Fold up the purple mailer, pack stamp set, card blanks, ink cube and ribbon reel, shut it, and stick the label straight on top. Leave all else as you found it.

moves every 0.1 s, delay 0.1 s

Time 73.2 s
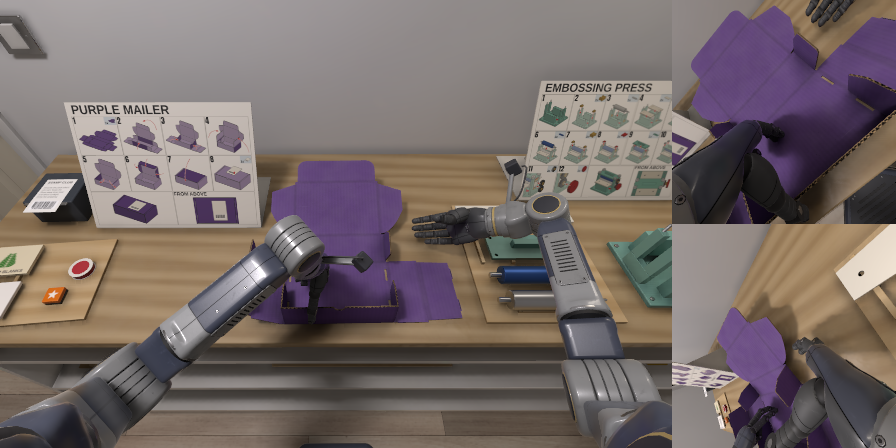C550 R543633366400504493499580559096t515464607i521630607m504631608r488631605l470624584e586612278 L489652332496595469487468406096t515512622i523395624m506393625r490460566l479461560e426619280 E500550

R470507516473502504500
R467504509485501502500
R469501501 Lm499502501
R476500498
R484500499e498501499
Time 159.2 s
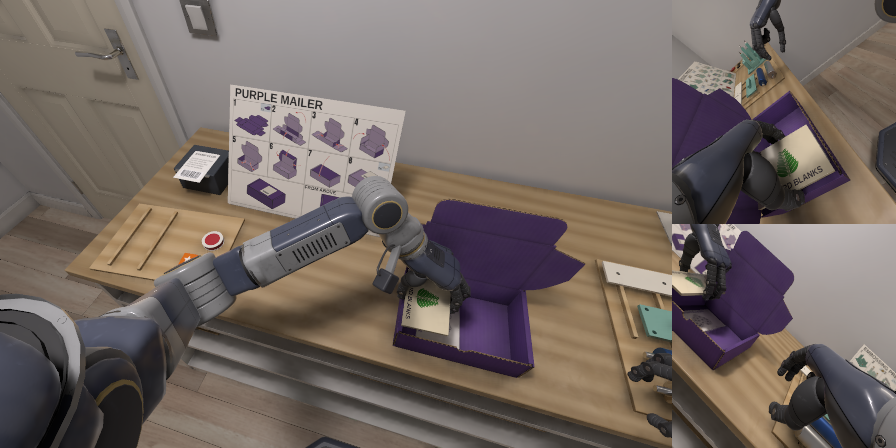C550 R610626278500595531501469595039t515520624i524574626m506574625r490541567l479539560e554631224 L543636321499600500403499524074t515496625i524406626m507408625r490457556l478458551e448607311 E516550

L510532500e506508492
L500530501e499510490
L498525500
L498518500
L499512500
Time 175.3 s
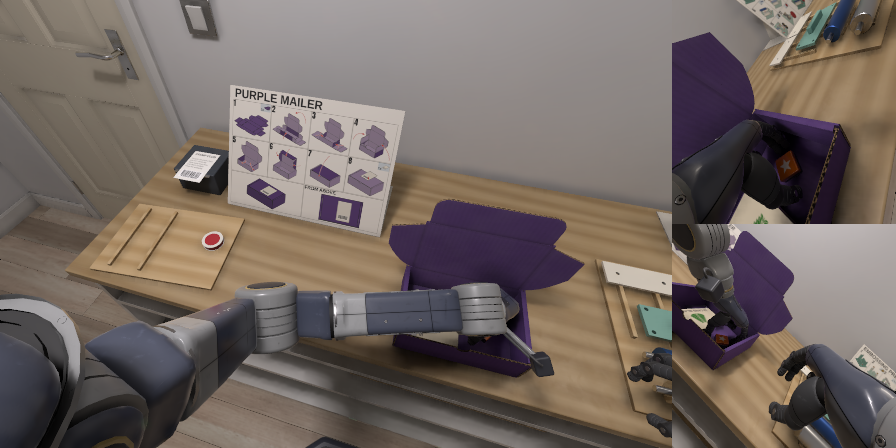C550 R610627278500595531501469595039t515520624i524574626m506574625r490541567l479539560e553631225 L573656316500600500420500440064t515494625i524414625m506417625r490460559l479461554e473612302 E516550

Lt500497500i500502500m500490499r500500502l500500502
Lt500496500i500507501r500500502
Lm500498500r500500502
Li500504501m500501501r500500502l500500502
L499496499m500502501r500500502
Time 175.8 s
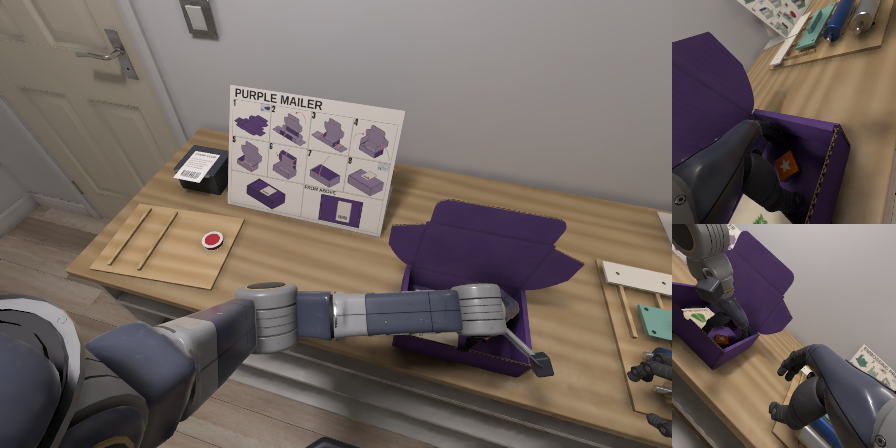C550 R610627278500595531501469595039t515520624i524574626m506574625r490541567l479539560e553631224 L573656316500600500420500440076t515497624i524408625m506403624r490460563l478461557e473612302 E516550

L499491499m500503501r500500502
L499482500m500504500l501500501
L499471500m500504500
L491462500
L477457499m500502500e488495511
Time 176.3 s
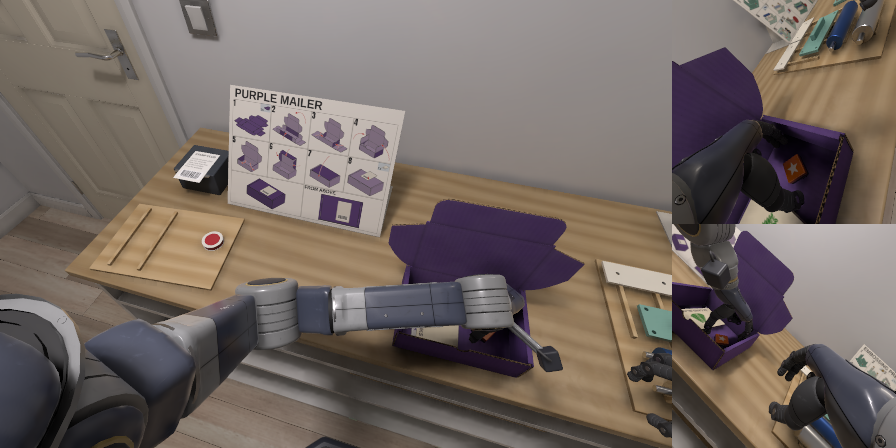C550 R610627278500595531501469595039t515520624i524574626m506574625r490541567l479539560e553631224 L573649316500600500420500440073t515497624i524410625m506408625r490460566l479461559e473610304 E516550

L466465500e479500508
L462482501e473508501
L456495503500499500500e466514493
L447499505500498501500e458518486
L441498507499498501500e455519479
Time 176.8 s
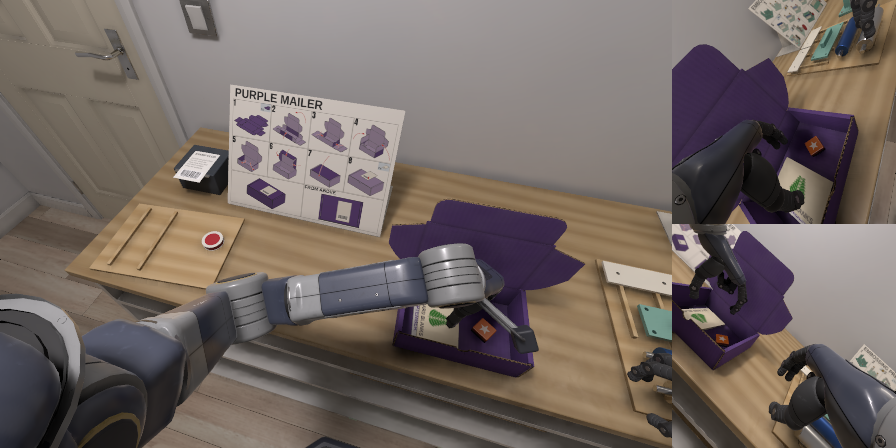C550 R610626278500595531501469595039t515520624i524574626m506574625r490541567l479539560e553631224 L555634317501600501421501439072t515497624i524410625m506410625r490460566l479461559e460613305 E516550

L438498508499497500500e455519472
L438499509500496501500
L440499511500496501500
L440500512499496501500
L440500513499496501500e479511455
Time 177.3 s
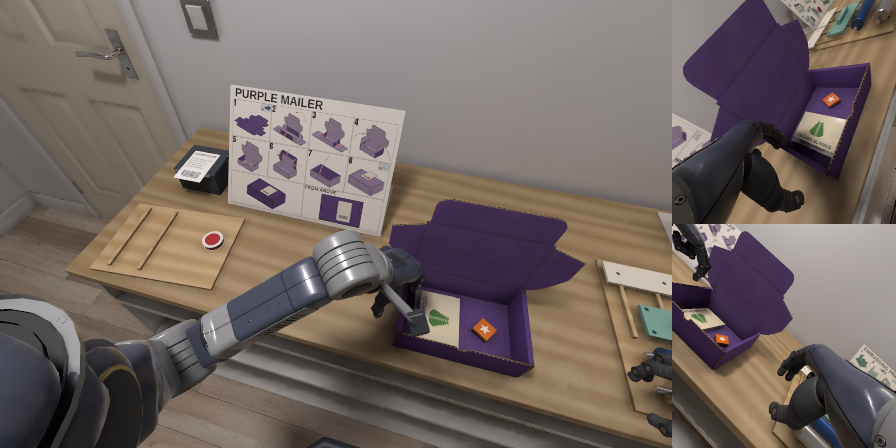C550 R610626278500595531501469595039t515520624i524574626m506574625r490541567l479539560e554631224 L522633322501600500425501434072t515497624i524410625m506410625r490460566l479461559e438623288 E516550

L441500515500495501500e487508459
L442501518500494501500e493506465
L444501521500492501500e495503476
L445501525500491501500
L446502528499490500500
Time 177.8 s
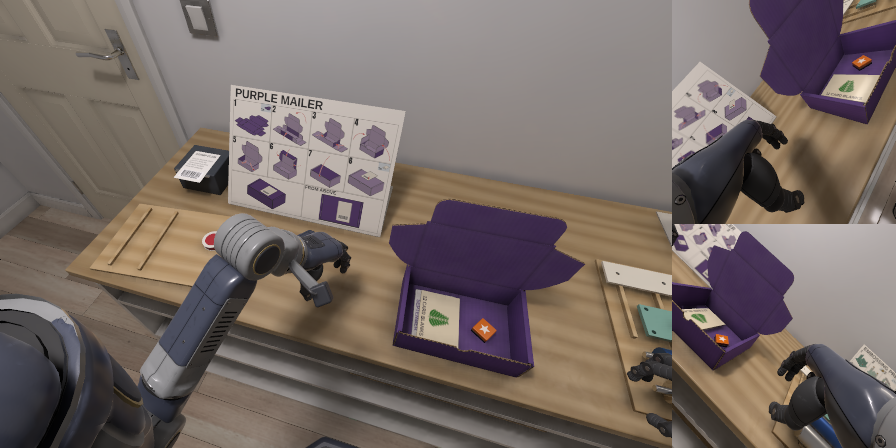C550 R610627278500595531501469595039t515520624i524574626m506574625r490541567l479539560e554631225 L490634332500600500433501426072t515497624i524410625m506410625r490460566l479461559e431628266 E516550

L447503531500490500500
L448503532500489501500
L448502532500489501500e478490510
L449503532500489500500e478489510
L450504532500489500500e481490510
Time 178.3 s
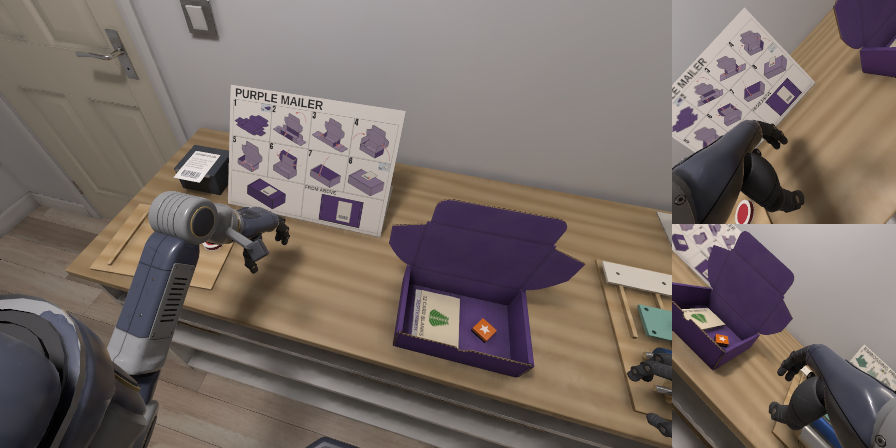C550 R610627278500595531501469595039t515520624i524574626m506574625r490541567l479539560e554631224 L461635350500600500449500414072t515497624i524410625m506410625r490460566l479461559e423625268 E516550

L450505531501489500500e483490510
L449507529501490500500
L453510525501491501500
L463512520501493501500
L473511514500495500500
